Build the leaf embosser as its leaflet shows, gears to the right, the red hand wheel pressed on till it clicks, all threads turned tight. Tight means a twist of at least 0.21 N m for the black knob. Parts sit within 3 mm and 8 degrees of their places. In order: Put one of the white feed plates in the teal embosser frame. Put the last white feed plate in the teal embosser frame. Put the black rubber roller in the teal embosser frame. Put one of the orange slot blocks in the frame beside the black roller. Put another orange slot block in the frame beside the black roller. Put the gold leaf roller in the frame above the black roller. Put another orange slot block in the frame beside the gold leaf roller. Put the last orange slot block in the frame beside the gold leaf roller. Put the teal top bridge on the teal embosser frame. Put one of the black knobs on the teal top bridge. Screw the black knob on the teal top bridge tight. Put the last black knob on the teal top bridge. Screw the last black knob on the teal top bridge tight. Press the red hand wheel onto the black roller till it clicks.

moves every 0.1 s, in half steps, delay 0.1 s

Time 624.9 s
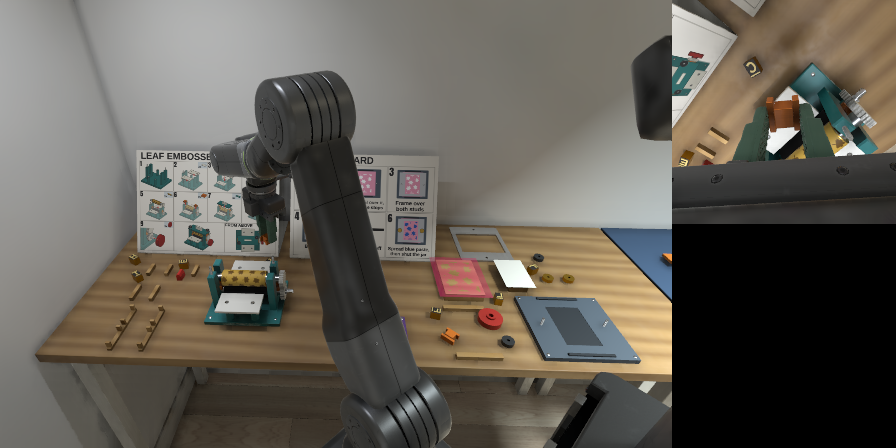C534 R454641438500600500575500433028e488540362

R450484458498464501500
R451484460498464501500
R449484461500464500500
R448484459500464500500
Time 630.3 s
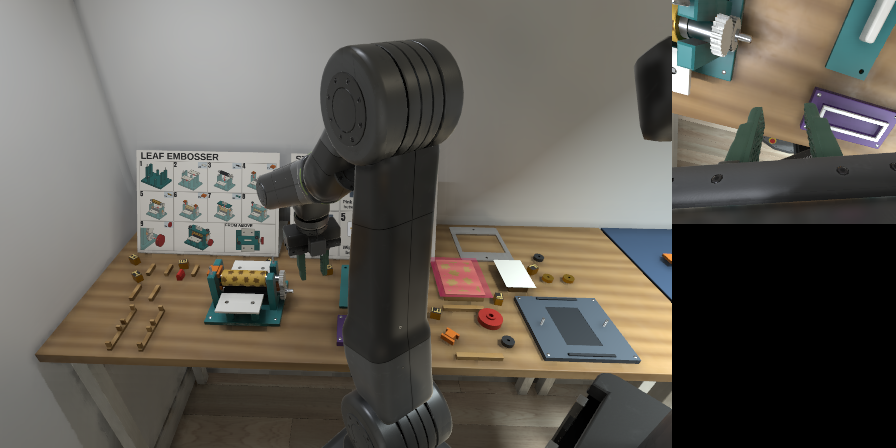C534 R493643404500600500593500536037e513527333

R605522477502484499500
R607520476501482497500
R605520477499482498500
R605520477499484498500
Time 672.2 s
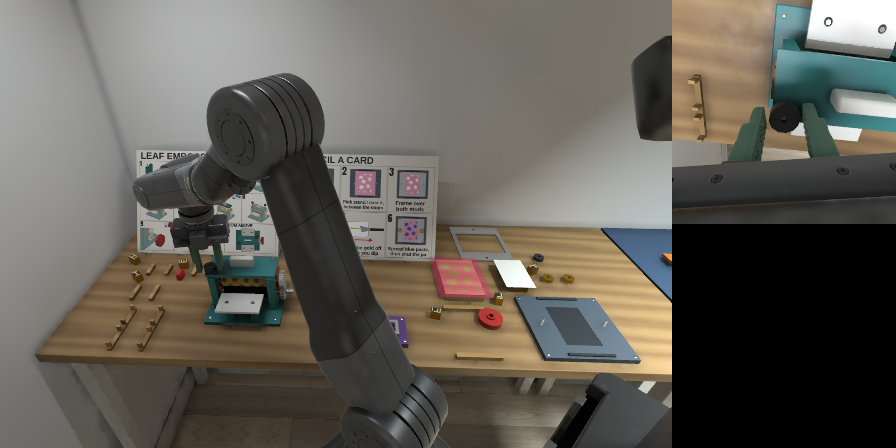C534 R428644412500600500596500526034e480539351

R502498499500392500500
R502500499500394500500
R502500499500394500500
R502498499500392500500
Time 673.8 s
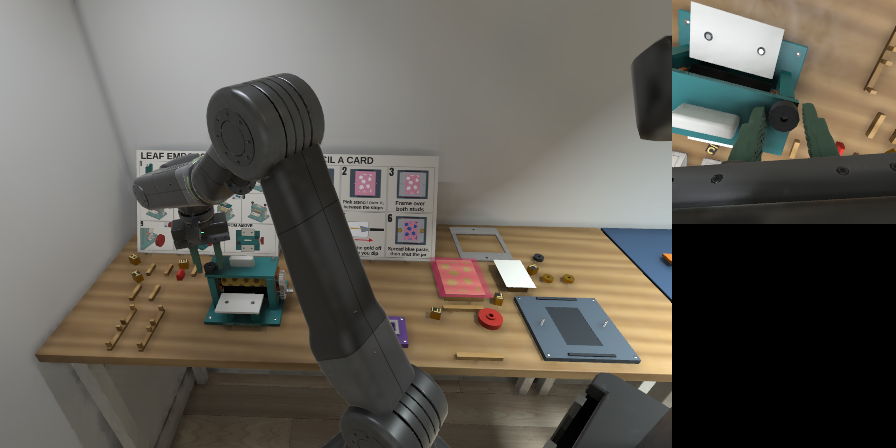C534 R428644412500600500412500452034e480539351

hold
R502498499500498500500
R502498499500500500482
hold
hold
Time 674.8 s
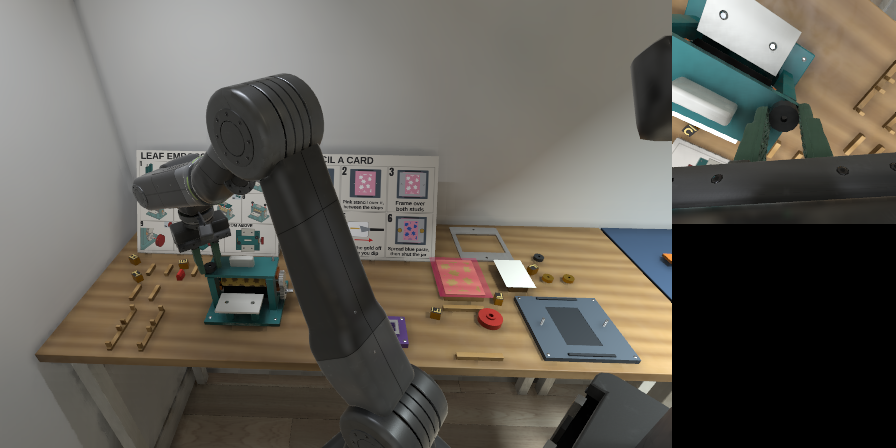C534 R428644412500600500417500444027e480539351

R502498499500586500500
R502498499500604500500
R502498499500606500500
R502498499500606500500
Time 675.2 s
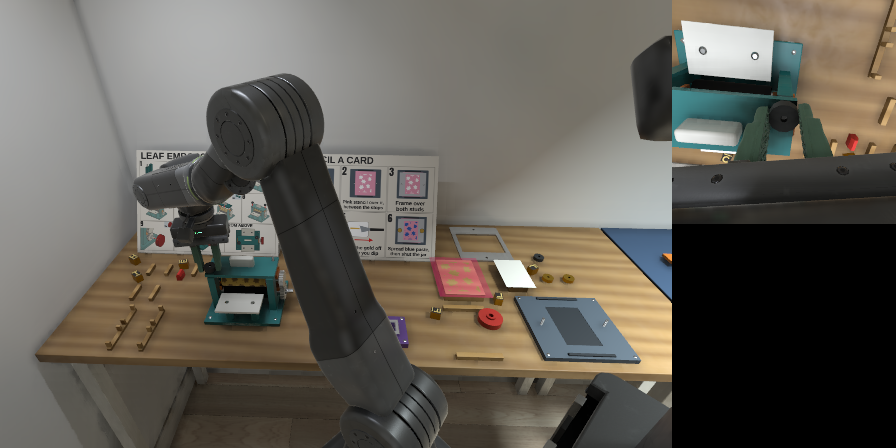C534 R428644412500600500400500496027e480539351

R502500499500608500500
R502500499500608500500
R502500499500606500500
R502500499500606500500
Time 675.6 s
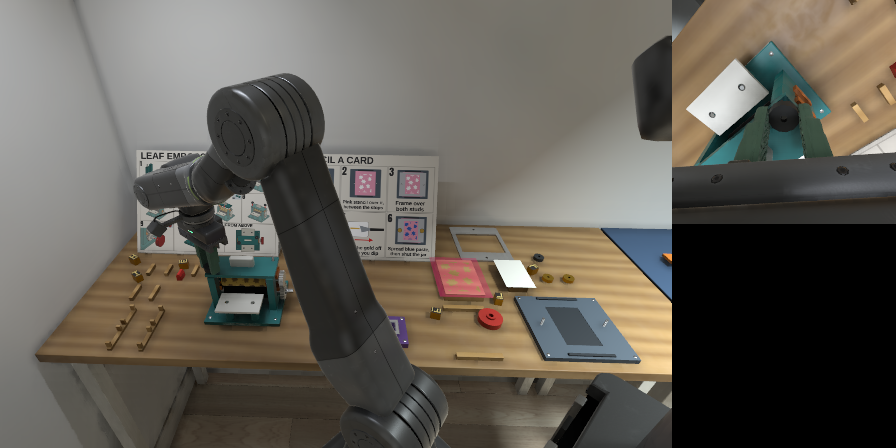C534 R428644412500600500436500577027e480539351

R500498500500608500500
R500498500500608500500
R500500500500608500500
R500500500500608500500
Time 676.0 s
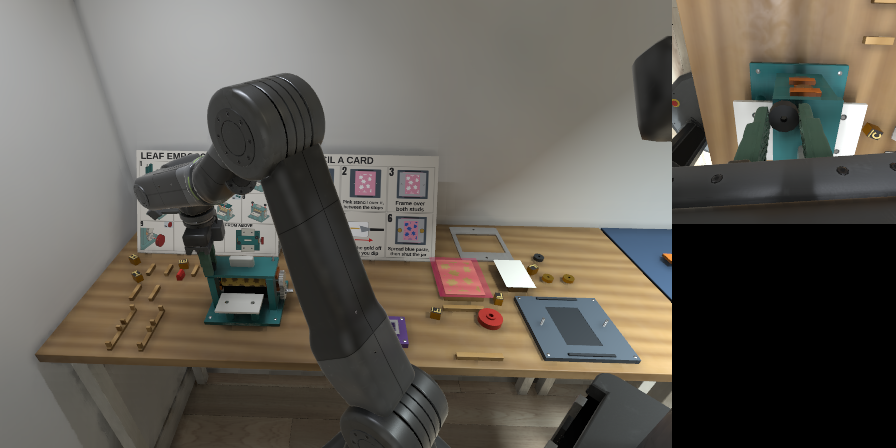C534 R428644412500600500513500599027e480539351

R500500500500606500500
R500500500500606500500
R500500500500608500500
R500500500500608500500
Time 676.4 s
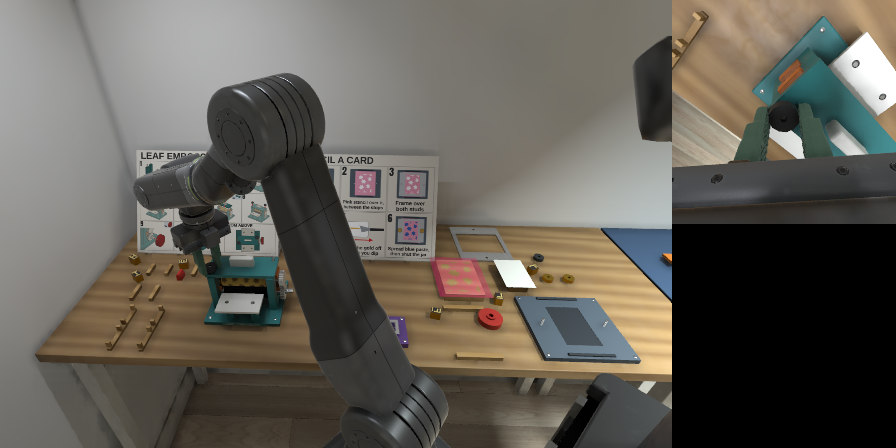C534 R428644412500600500575500566027e480539351

R500500500500606500500
R500500500500606500500
R501500502500608500500
R501500502500608500500
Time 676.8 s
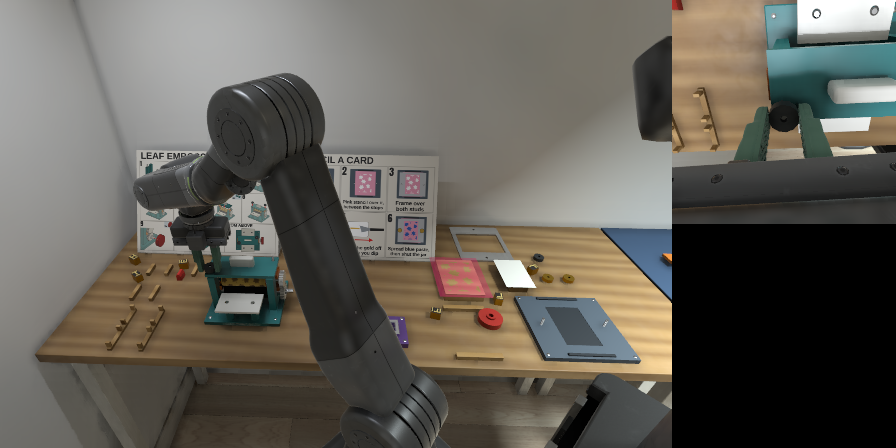C534 R428644412500600500599500490027e480539351

R503500501500608500500
R503500501499608498500
R503500501499606498500
R503500501500606500500
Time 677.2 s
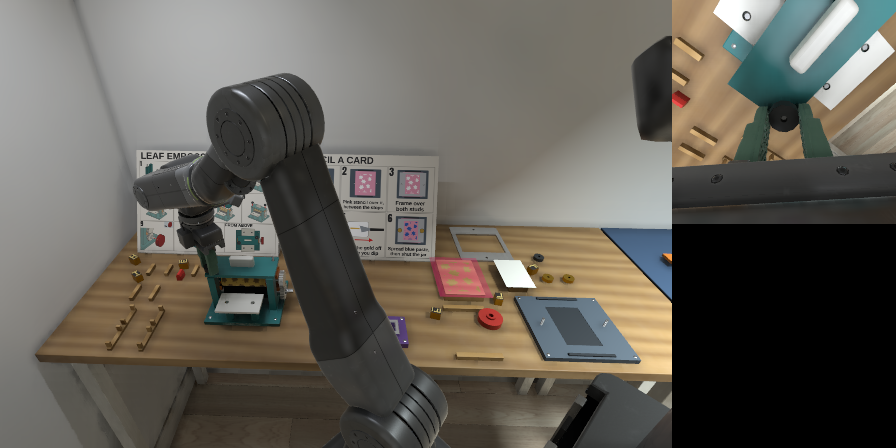C534 R428644412500600500551500414027e480539351

R502500499500608500500
R502500499500608500500
R502500499500600500500
R502500499500562500500
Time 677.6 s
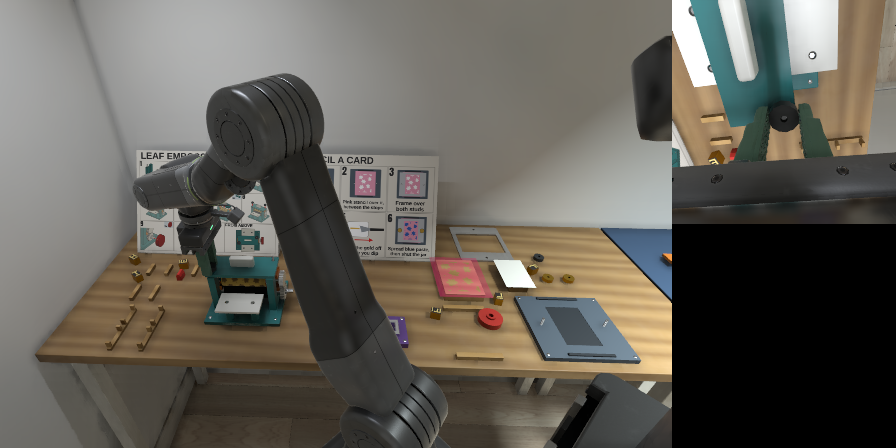C534 R428644412500600500473500404027e480539351

hold
hold
R502500499500500500500
R502500499500500500510
R502500499500500500508
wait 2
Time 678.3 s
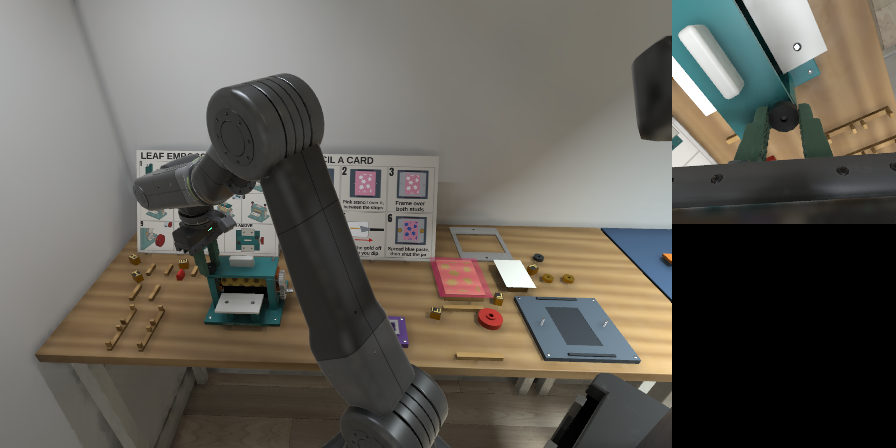C534 R428644412500600500456500410027e480539351

hold
hold
R502498499500492500500
R502498499500454500500
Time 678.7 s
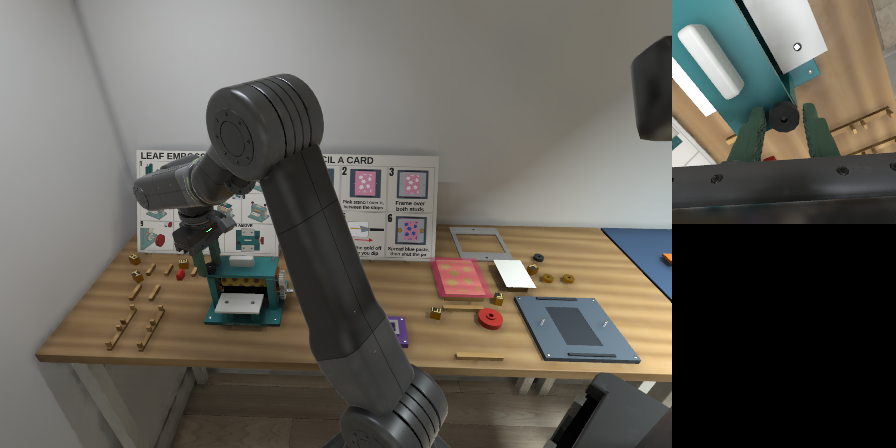C534 R428645412500600500457500410035e479539351

R502498499500414500500
R502498499500396500500
R502498499500394500500
R502498499500394500500
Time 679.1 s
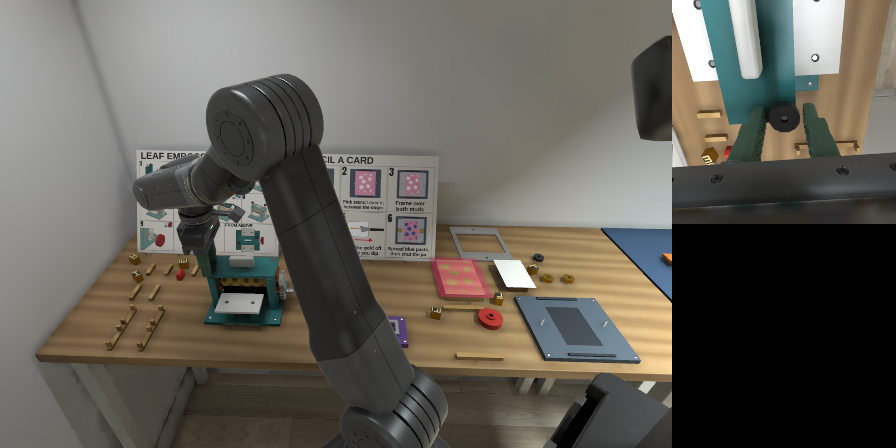C534 R428644412500600500519500402035e479539351

R502498499500392500500
R502498499500392500500
R502498499498394501500
R502498499498394501500
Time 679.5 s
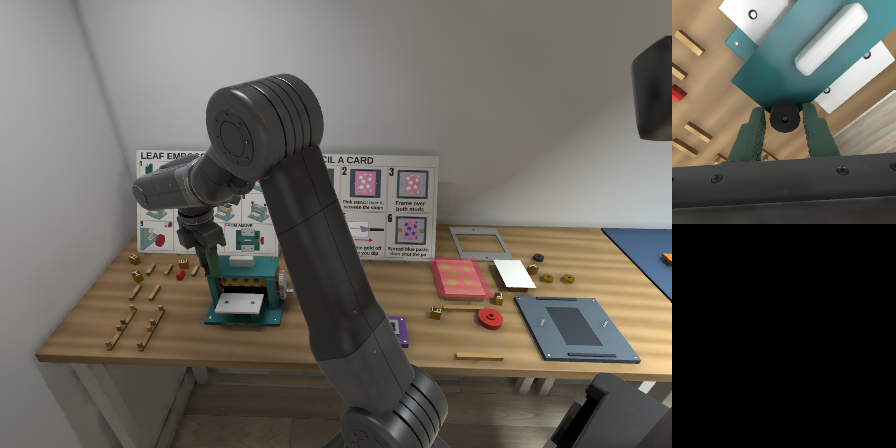C534 R428644412500600500585500448035e480539351

R502500499500392500500
R503500498500392500500
R503498498500394500500
R502498499500394500500
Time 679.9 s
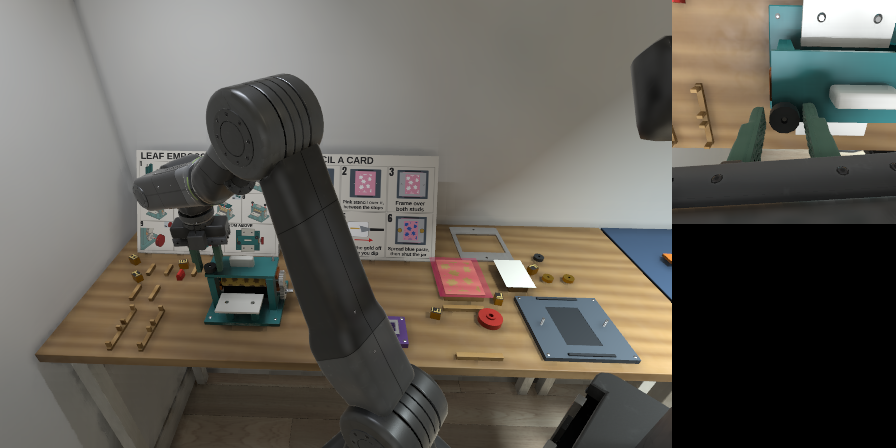C534 R428644412500600500599500517035e480539351

R501498497500392500500
R502500499500392500500
R502498499500394500500
R502498499500394500500
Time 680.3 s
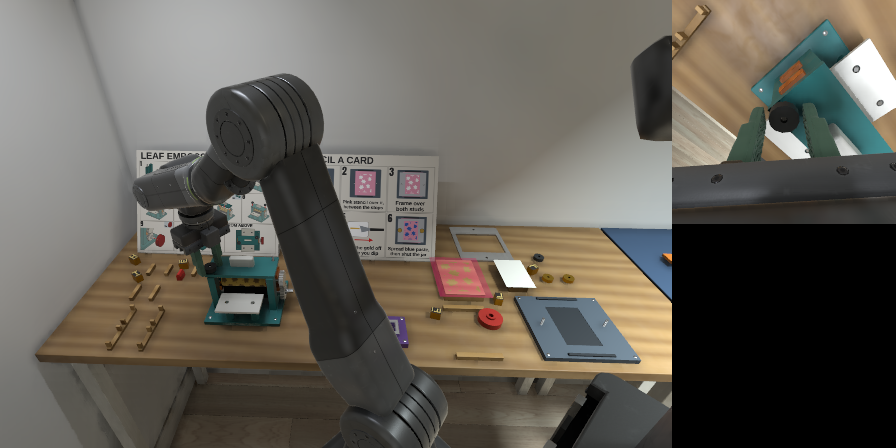C534 R428644412500600500546500589035e480539351

R502498499500392500500
R502500499500392500500
R502498499500394500500
R502498499498394501500
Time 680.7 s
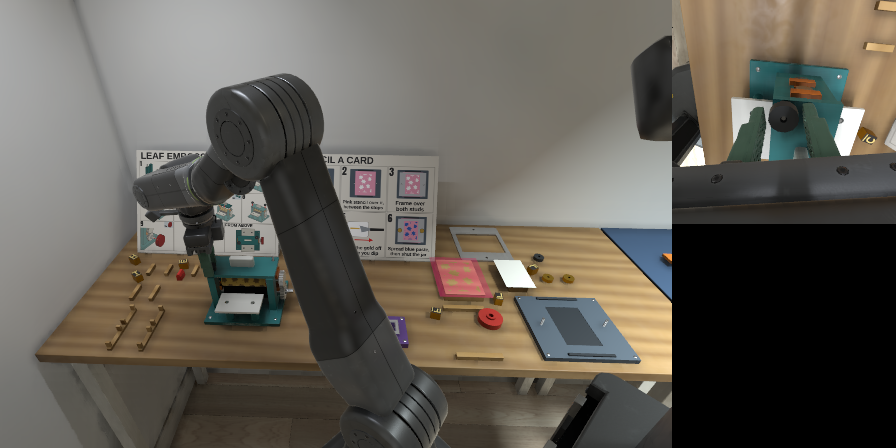C534 R428644412500600500466500594035e480539351

R502498499498392501500
R502500499501392502500
R502498499501394502500
R502498499500394500500
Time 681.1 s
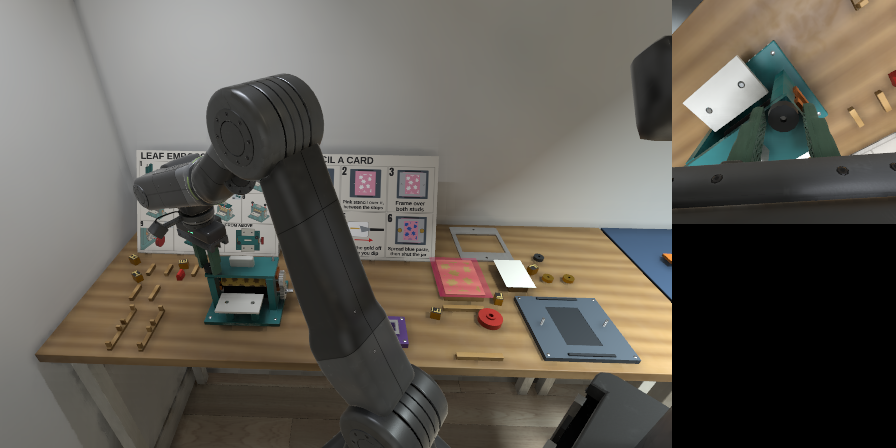C534 R428644412500600500408500539035e480539351

R502498499500392500500
R501500497500392500500
R501498497501400502500
R502498499501438502500
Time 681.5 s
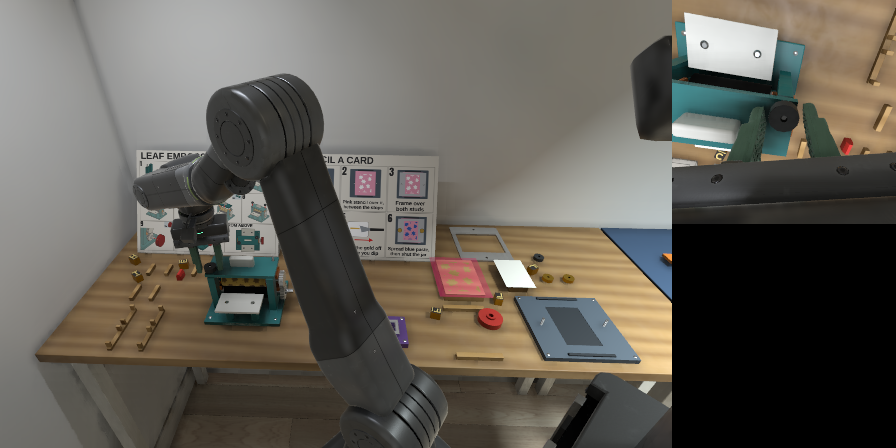C534 R428644412500600500405500469035e479539351

R503498501500480500500
hold
R502500499500500500481
hold
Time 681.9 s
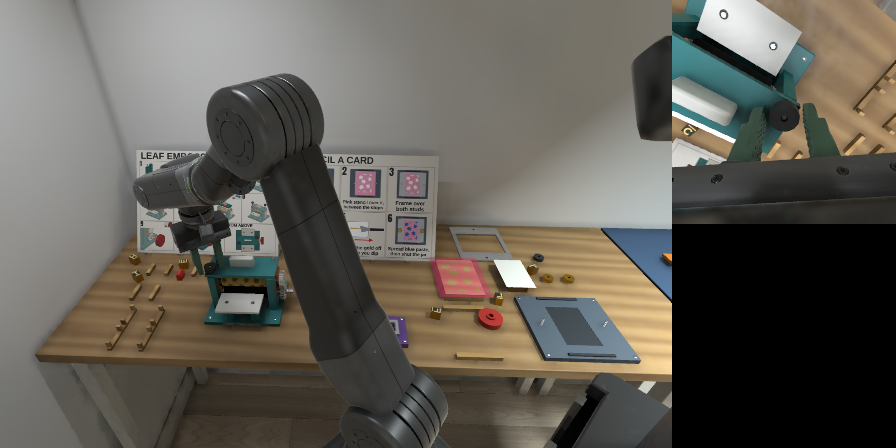C534 R428644413500600500417500444035e480539351

hold
hold
R502498499
hold
